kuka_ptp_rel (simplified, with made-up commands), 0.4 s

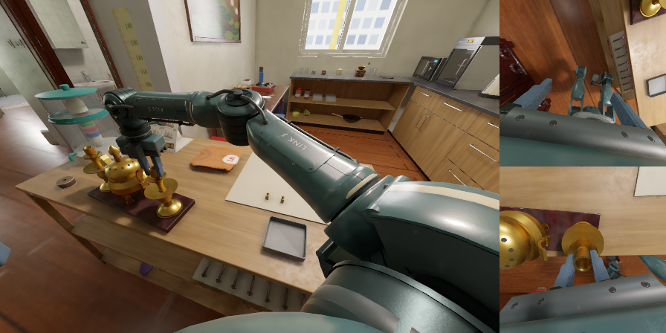R joints 101 3 -105 42 -72 89 81, 606 -62 201, 1 0 -100, -69 -73 0, 29. L joints 108 43 -65 119 -59 114 -95, 312 160 356, 0 0 -100, 0 -100 0, 110. Torso joints 335. Base. Head -37 36. Camera 97 -53 519, 65 -49 -59, -60 -80 0

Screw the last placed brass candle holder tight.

R: PTP_REL {A1 1.45, A2 0.41, A3 0.46, A4 0.82, A5 0.33, A6 1.05, A7 0.82}
R: GRIP(42.1)
L: PTP_REL {A1 0.22, A2 0.10, A3 0.17, A4 0.44, A5 0.33, A6 -0.07, A7 0.41}
